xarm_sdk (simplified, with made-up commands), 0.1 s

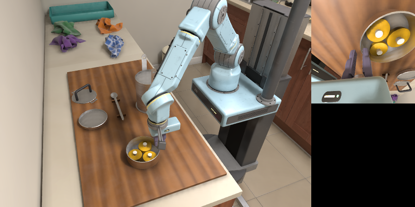R 530 295 910, 0 0 -100, 100 0 0, 16. Base. Camera 730 831 1544, -27 -74 -62, -94 34 0
arm.set_servo_cartesian([530.4, 295.5, 909.9, 179.8, -0.2, 90.0])
arm.set_gripper_position(189)
base.move(0.0, 0.0, 0.0)

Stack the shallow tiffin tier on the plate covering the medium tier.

arm.set_servo_cartesian([528.5, 295.0, 889.1, 179.8, -0.2, 90.0])
base.move(0.0, 0.1, 0.0)
